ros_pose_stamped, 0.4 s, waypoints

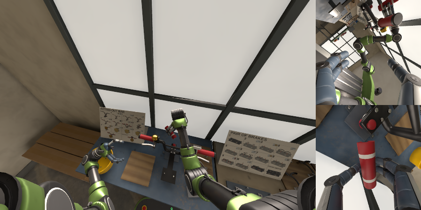R 569 -98 970, -9 34 -94, -57 75 32, 29, tips 0 -23 145, 12 22 146, -12 22 146. L 390 234 1033, -12 -98 15, 77 1 64, 90, tips 0 54 146, 12 -53 147, -12 -53 147. Base. Camera 116 2 1703, 72 1 -69, 1 -100 0
right_pose: {position: {x: 0.5691, y: -0.0982, z: 0.9703}, orientation: {x: -0.304, y: 0.936, z: 0.176, w: 0.011}}
right_gripper: {position: 0.0286}
right_thumb: {thumb_x: 0.0000, thumb_y: -0.0232, thumb_z: 0.1445}
right_index: {index_x: 0.0115, index_y: 0.0225, index_z: 0.1464}
right_middle: {middle_x: -0.0115, middle_y: 0.0224, middle_z: 0.1464}
left_pose: {position: {x: 0.3904, y: 0.2340, z: 1.0326}, orientation: {x: 0.606, y: 0.238, z: -0.360, w: 0.669}}
left_gripper: {position: 0.0903}
left_thumb: {thumb_x: 0.0000, thumb_y: 0.0543, thumb_z: 0.1457}
left_index: {index_x: 0.0115, index_y: -0.0531, index_z: 0.1467}
left_middle: {middle_x: -0.0115, middle_y: -0.0530, middle_z: 0.1466}
base: {forward: 0.0000, left: 0.0000, turn_left: 0.000}

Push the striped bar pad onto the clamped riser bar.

right_pose: {position: {x: 0.4893, y: -0.1188, z: 1.0403}, orientation: {x: -0.434, y: 0.888, z: 0.148, w: 0.012}}
right_gripper: {position: 0.0140}
right_thumb: {thumb_x: 0.0000, thumb_y: -0.0092, thumb_z: 0.1395}
right_index: {index_x: 0.0115, index_y: 0.0095, index_z: 0.1424}
right_middle: {middle_x: -0.0115, middle_y: 0.0094, middle_z: 0.1425}
left_pose: {position: {x: 0.3905, y: 0.2335, z: 1.0323}, orientation: {x: 0.606, y: 0.238, z: -0.360, w: 0.668}}
left_gripper: {position: 0.0909}
left_thumb: {thumb_x: 0.0000, thumb_y: 0.0541, thumb_z: 0.1455}
left_index: {index_x: 0.0115, index_y: -0.0530, index_z: 0.1465}
left_middle: {middle_x: -0.0115, middle_y: -0.0529, middle_z: 0.1464}
base: {forward: 0.0005, left: 0.0002, turn_left: 0.000}
